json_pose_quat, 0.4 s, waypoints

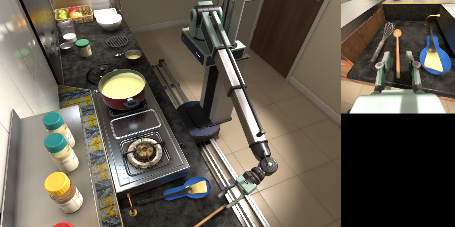R 418 944 79, 93 17 -31, 18 -98 0, 38. Base. Camera 774 1197 996, -26 -63 -73, -93 37 1
{"arm": {"position": [0.418, 0.944, 0.079], "rotation": [0.053, -0.807, -0.074, -0.583], "gripper": 0.038}, "base": [0.000, 0.000, 0.000]}

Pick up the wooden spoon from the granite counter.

{"arm": {"position": [0.414, 0.945, 0.078], "rotation": [0.055, -0.806, -0.076, -0.584]}}
